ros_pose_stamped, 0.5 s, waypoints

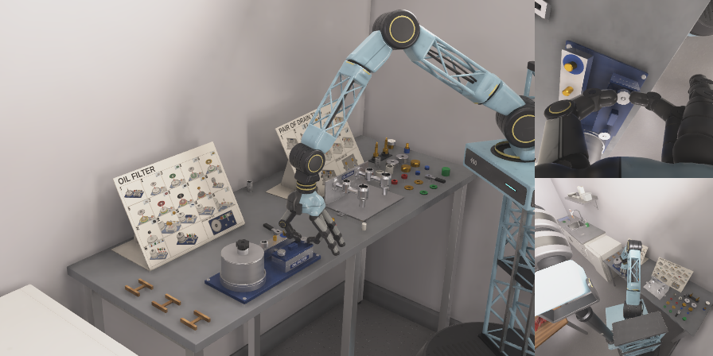R 748 -59 63, 0 1 -100, -76 65 0, 17, tips 0 -22 157, 30 111 168, 0 18 159, -30 112 167. Base. Camera 1492 1868 1209, -28 -87 -41, -95 30 1
pose: {position: {x: 0.7483, y: -0.0591, z: 0.0631}, orientation: {x: -0.420, y: 0.907, z: 0.002, w: 0.003}}
gripper: {position: 0.0171}
thumb: {thumb_x: 0.0000, thumb_y: -0.0222, thumb_z: 0.1572}
index: {index_x: 0.0303, index_y: 0.1111, index_z: 0.1678}
middle: {middle_x: 0.0000, middle_y: 0.0183, middle_z: 0.1593}
ring: {ring_x: -0.0303, ring_y: 0.1120, ring_z: 0.1667}
base: {forward: 0.0000, left: 0.0000, turn_left: 0.000}

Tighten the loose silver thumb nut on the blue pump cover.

pose: {position: {x: 0.7478, y: -0.0589, z: 0.0636}, orientation: {x: -0.155, y: 0.988, z: -0.001, w: 0.000}}
gripper: {position: 0.0030}
thumb: {thumb_x: 0.0000, thumb_y: -0.0063, thumb_z: 0.1490}
index: {index_x: 0.0303, index_y: 0.0992, index_z: 0.1751}
middle: {middle_x: 0.0000, middle_y: -0.0070, middle_z: 0.1449}
ring: {ring_x: -0.0303, ring_y: 0.0970, ring_z: 0.1754}
base: {forward: -0.0002, left: 0.0000, turn_left: 0.000}
